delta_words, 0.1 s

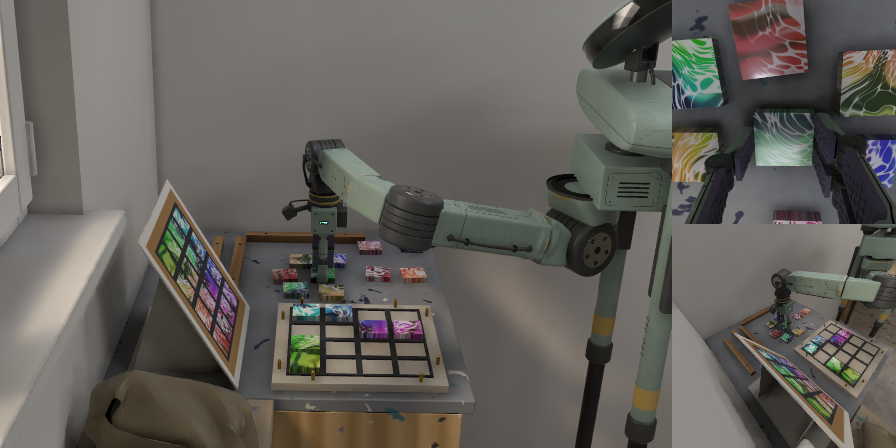R -4 824 1805, 0 100 0, 0 0 100, 49. Base. Camera 847, 1 37 93, 100 -3 0

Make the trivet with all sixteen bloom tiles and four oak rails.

R up 4 tipaway 0 close 9 B500500500
